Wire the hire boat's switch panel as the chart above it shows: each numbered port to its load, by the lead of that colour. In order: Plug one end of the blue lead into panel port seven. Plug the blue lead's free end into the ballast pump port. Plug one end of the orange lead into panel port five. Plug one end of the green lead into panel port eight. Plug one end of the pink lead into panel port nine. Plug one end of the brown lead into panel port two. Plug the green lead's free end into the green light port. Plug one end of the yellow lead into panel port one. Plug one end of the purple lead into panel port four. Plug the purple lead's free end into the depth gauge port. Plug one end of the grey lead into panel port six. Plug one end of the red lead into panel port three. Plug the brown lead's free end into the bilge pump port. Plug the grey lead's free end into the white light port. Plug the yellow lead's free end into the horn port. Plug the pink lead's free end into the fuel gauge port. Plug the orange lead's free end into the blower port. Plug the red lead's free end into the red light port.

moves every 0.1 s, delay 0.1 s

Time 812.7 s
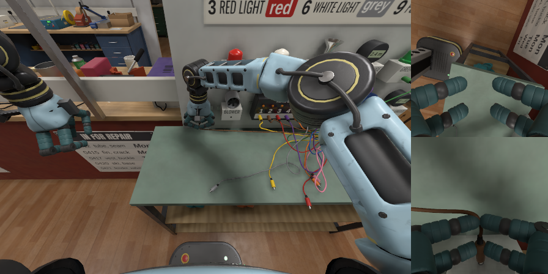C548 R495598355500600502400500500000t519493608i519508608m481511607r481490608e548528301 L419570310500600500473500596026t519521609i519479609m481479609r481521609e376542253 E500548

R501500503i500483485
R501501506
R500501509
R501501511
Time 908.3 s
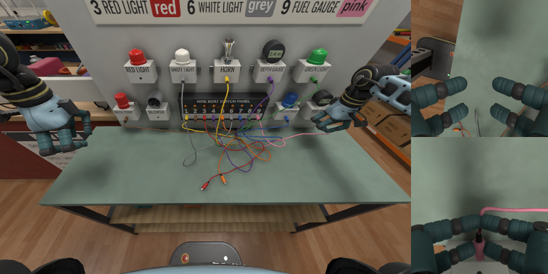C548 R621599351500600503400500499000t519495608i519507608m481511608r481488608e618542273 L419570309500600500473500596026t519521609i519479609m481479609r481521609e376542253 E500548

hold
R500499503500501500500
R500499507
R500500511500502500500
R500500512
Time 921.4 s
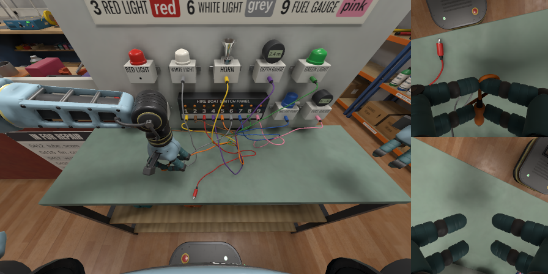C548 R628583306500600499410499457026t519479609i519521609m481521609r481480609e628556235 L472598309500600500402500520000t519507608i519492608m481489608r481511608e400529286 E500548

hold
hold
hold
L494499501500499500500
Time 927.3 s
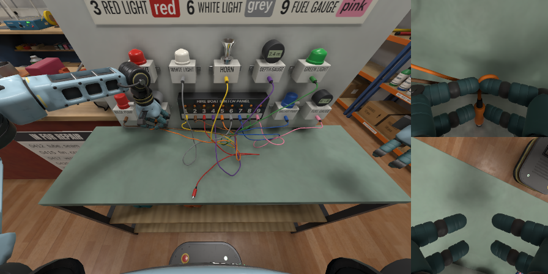C548 R628583306500600499410499457026t519479609i519521609m481521609r481480609e628556235 L449599356500600508400500499000t519507608i519492608m481489608r481511608e403535291 E500548

hold
Lt500490492i500515488m500515488r500484488
L499500501t500489491i500516486m500516487r500483486
L499500502m500516486
L499500503
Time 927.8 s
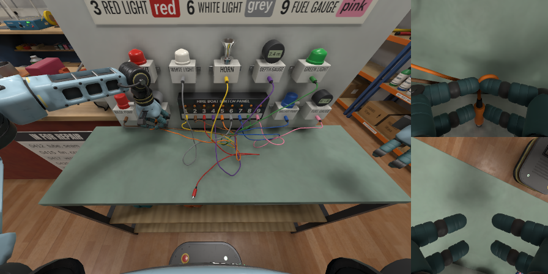C548 R628583306500600499410499457026t519479609i519521609m481521609r481480609e628556235 L449599356500600508400500499000t519507608i519493608m481489608r481511608e403535291 E500548

L499500505
L499500508
L499501511
L499501513
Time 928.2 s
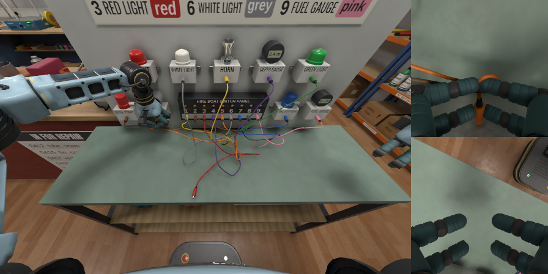C548 R628583306500600499410499457026t519479609i519521609m481521609r481480609e628556236 L449599358500600508400500499000t519507608i519493607m481489607r481511608e404536292 E500548

L499502512
L499502509
L498501506m500516487
L498501502
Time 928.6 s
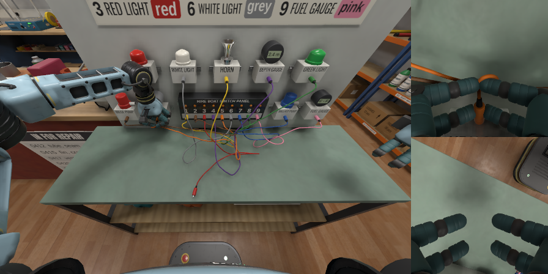C548 R628583307500600500410500457026t519479609i519521609m481521609r481480609e628556237 L449599360500600509400500499000t519507608i519493607m481489607r481511608e405536294 E500548

L499501499
L499500497
L499500497
hold
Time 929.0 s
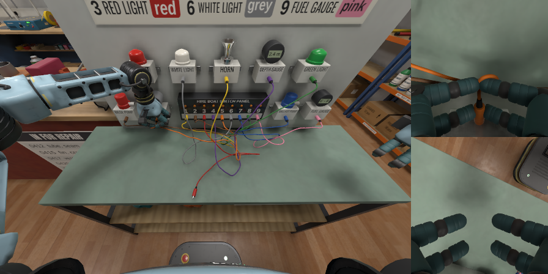C548 R628583306500600499410499457026t519479609i519521609m481521609r481480609e628556236 L449599358500600509400500499000t519507608i519493607m481489607r481511608e404536292 E500548

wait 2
L499500499
Lt500495494i500510491m500511491r500489491
L499500500t500505499i500497498m500500498r500500498
Lt500513501i500488501m500492501r500509501
L499500500t500514502i500486502m500490502r500510501
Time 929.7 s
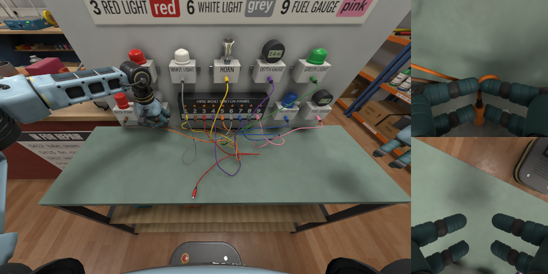C548 R628583306500600499410499457026t519479609i519521609m481521609r481480609e628556235 L449599358500600508400500499000t519507608i519493607m481489607r481511608e404536292 E500548

L499500500t500513502m500490502r500510501
Lt500509501m500495501r500505501
L498498499t500506501i500498501m500499500r500501500
L498494498
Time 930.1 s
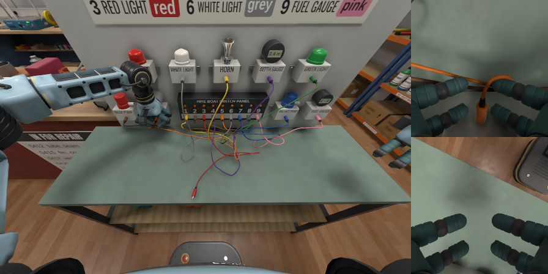C548 R628583306500600499410499457026t519479609i519521609m481521609r481480609e628556235 L449599358500600508400500499024t519521608i519480608m481479609r481521609e404536292 E500548

L498489496500500500500t500500501i500502499m500502499r500498499
L498484494498500500500t500496499i500505498m500505498r500495498
L498480492497500500500t500494497i500508496m500508496r500492496
L498480491496500500500t500499500i500498501m500499501r500501501
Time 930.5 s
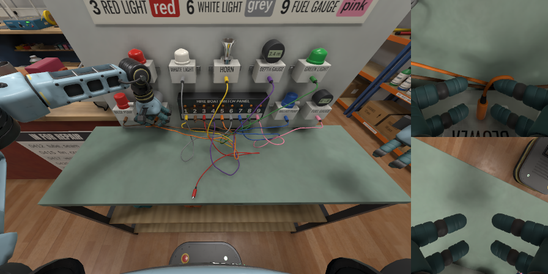C548 R628583306500600499410499457026t519479609i519521609m481521609r481480609e628556235 L449597357500600507400500499024t519521609i519481608m481480608r481520608e404535291 E500548

L499482491496500500500i500496502r500503502
L499488493
Lt500501501
hold
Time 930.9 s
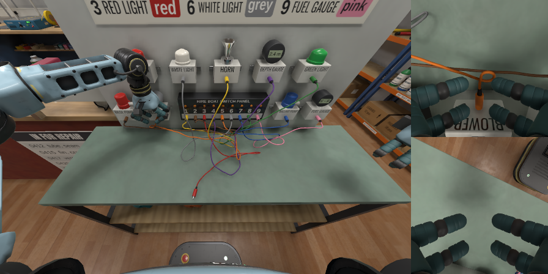C548 R628583306500600499410499457026t519479609i519521609m481521609r481480609e628556235 L449591355500600504400500499024t519520608i519480609m481481609r481520609e404533291 E500548

hold
hold
hold
hold
L499499489499505500500e496496496
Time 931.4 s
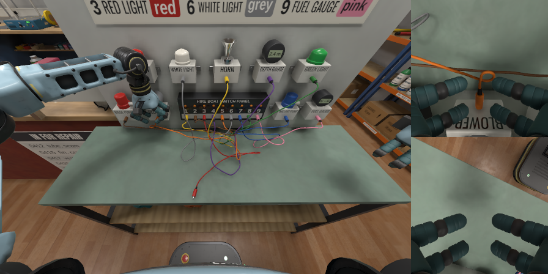C548 R628583306500600499410499457026t519479609i519521609m481521609r481480609e628556235 L449591355500600503400500499025t519520609i519480609m481480609r481520609e404533291 E500548

L499497477499511500500
L498494457498520500500
L498492443498528500500
L501494437498538500500
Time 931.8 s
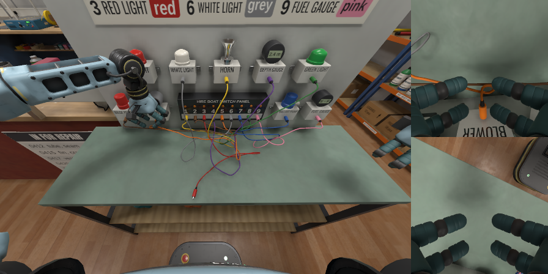C548 R628584306500600499410499457026t519479609i519521609m481521609r481480609e628556235 L449590346500600502401500514025t519520609i519480609m481480609r481520609e401531287 E500548

L505497440498547500500
L511502448498556501500
L516506456498563501500e493503493
L521508461499567500500e499502499
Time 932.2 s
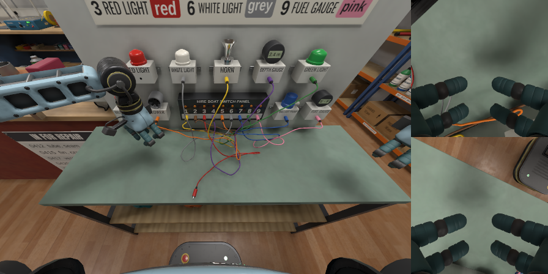C548 R628584306500600499410499457026t519479609i519521609m481521609r481480609e629556235 L452589327500600501423500564025t519520609i519480609m481480609r481520609e392533280 E500548

L524509463499568500500e502502503
L526510465499568500500e505502507
L528513468499568500500e510503512
L533519474499568499500e517505519
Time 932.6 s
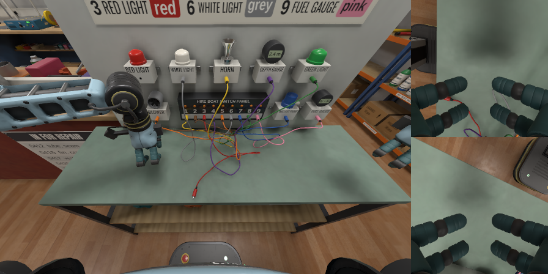C548 R628583306500600499410499457026t519479609i519521609m481521609r481480609e628556235 L460592315499600500493500600025t519520609i519480609m481480609r481520609e392533280 E500548

L537525480499568499500e521507524
L540531483499568499500e529510529
L543535485500568499500e534513531
L545537485500567499500e538515531
